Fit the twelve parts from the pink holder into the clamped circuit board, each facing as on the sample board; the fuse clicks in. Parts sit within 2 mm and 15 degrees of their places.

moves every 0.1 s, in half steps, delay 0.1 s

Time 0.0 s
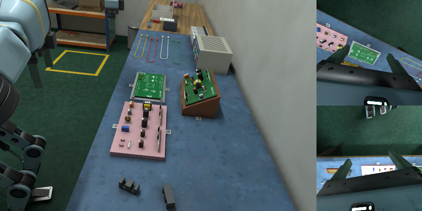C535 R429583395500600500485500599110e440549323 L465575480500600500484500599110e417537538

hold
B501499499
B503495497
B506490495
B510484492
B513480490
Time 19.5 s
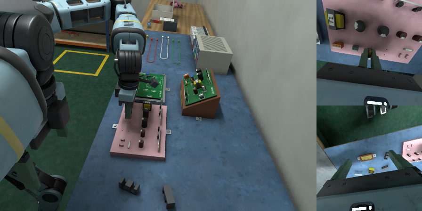C535 R461583323500600500506500600110e456549250 L488629417500600500489500401010e469550487

L516466596500554500500e430484566
L518480614500562500500
L518492620500568500500
L522498622500570500500
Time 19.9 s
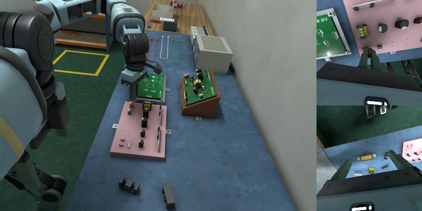C535 R461583323500600500506500600110e456549250 L492623439500600500449499414010e455548500

L522500622502570500500
L520500622502570500500e432516538
L520500620500570498500e440514530
L520504620500570498500e448514524
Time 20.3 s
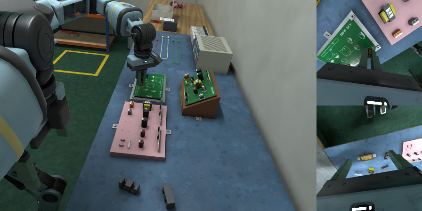C535 R461583323500600500506500600110e456548250 L496623466500600500413500451010e438553511

L520510616500568500500e460512514
L518516602502560500500
L514524582502548498500
L510528550500530498500
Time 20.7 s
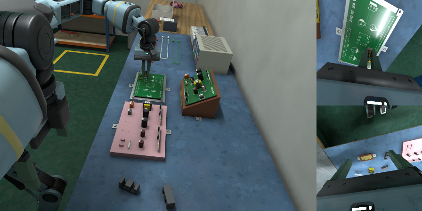C535 R461583323500600500506500600110e456548250 L500626490500600500400500495010e429556515

L504528526500516500500
L502522508
L502516502
L502508498
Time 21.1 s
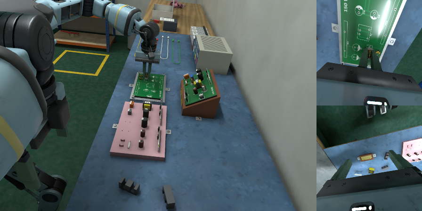C535 R461583323500600500506500600110e456548250 L501631495500600500400500506010e429557515

L500504498
hold
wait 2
L500502500
hold
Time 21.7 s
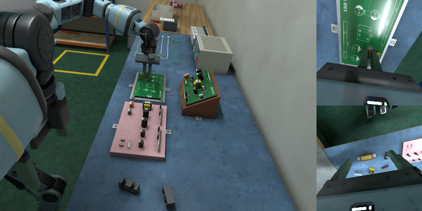C535 R461583323500600500506500600110e456548250 L501632495500600500400500506010e429557515

L500504500
L500506500
L500506500
L500506500
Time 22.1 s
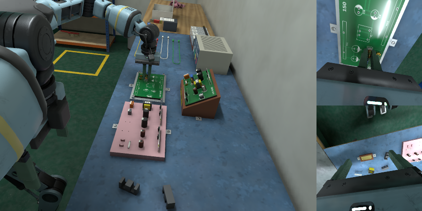C535 R461583323500600500506500600110e456548250 L501633495500600500400500506010e429557515

L500506500
L500508500
hold
hold
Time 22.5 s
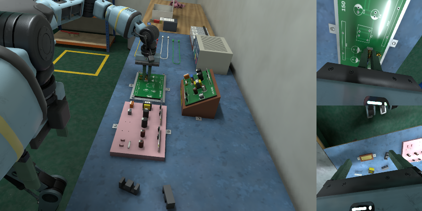C535 R461583323500600500506500600110e456548250 L501634495500600500400500506010e430558515

L500504500500500500507
hold
hold
hold
L500498500
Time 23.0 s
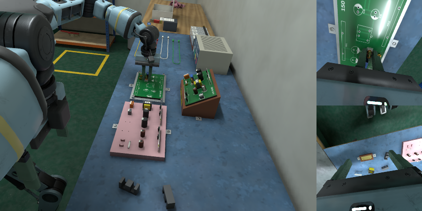C535 R461583323500600500506500600110e456548250 L501635495500600500400500506017e430558515

L500488500
L500478500
L500468496500496500500
L498462492500490500500
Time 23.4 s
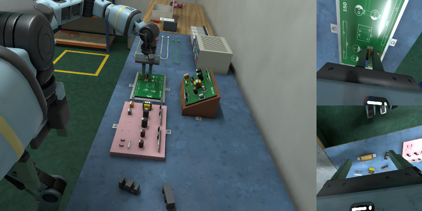C535 R461583323500600500506500600110e456548250 L501631495501600500400501506017e429557515

L496462484500476500500
L494468476500460500500
L492482466500446502500
L490492460500434502500e510492498
